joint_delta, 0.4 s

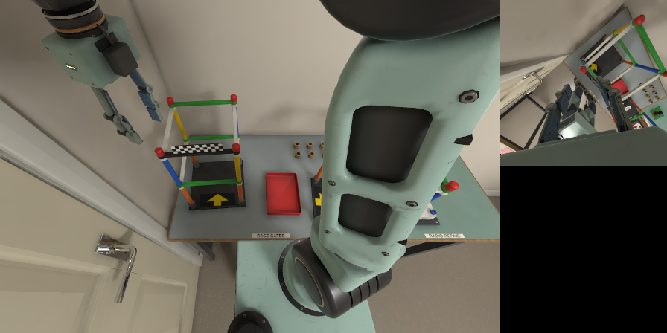R joints -25 12 34 90 -7 80 -8, 298 360 496, 0 -1 -100, 92 -38 0, 60. Torso joints 445. Base. Head 0 57. Camera -10 135 807, 54 0 -84, 0 -100 0

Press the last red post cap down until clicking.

done
